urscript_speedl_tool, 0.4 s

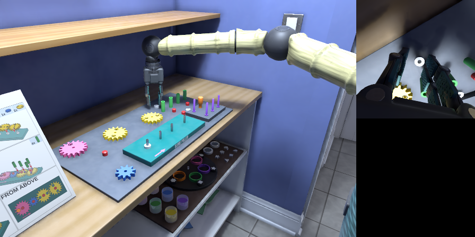R -104 445 1059, -1 100 -1, 99 1 16, 37. Base. Camera 491, 0 45 89, 100 0 0

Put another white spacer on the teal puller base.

speedl(in_tool([0.003, 0.012, 0.006, 0.00, 0.00, 0.00]), a=5)
rq_move(170)
set_base([0.000, 0.000, 0.000])
